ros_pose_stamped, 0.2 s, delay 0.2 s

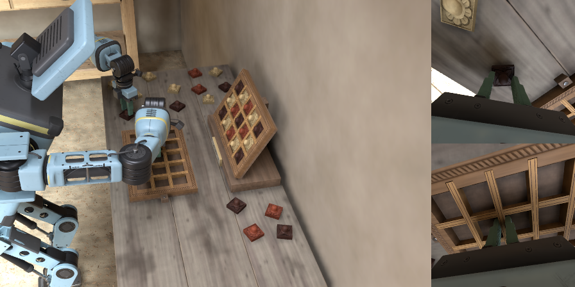R 499 33 25, -1 0 -100, 0 -100 0, 11. L 410 305 32, 0 -1 -100, 48 -88 1, 36. Base. Camera 385 -1309 1238, 18 73 -66, 98 -22 3
right_pose: {position: {x: 0.4989, y: 0.0326, z: 0.0245}, orientation: {x: 1.000, y: 0.000, z: -0.005, w: 0.001}}
right_gripper: {position: 0.0111}
left_pose: {position: {x: 0.4100, y: 0.3053, z: 0.0316}, orientation: {x: 0.969, y: 0.249, z: -0.001, w: 0.003}}
left_gripper: {position: 0.0361}
base: {forward: 0.0000, left: 0.0000, turn_left: 0.000}

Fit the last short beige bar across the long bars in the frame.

right_pose: {position: {x: 0.4992, y: 0.0320, z: 0.0214}, orientation: {x: 1.000, y: 0.000, z: -0.005, w: 0.001}}
right_gripper: {position: 0.0301}
left_pose: {position: {x: 0.4097, y: 0.3052, z: 0.0319}, orientation: {x: 0.967, y: 0.253, z: 0.000, w: 0.003}}
left_gripper: {position: 0.0001}
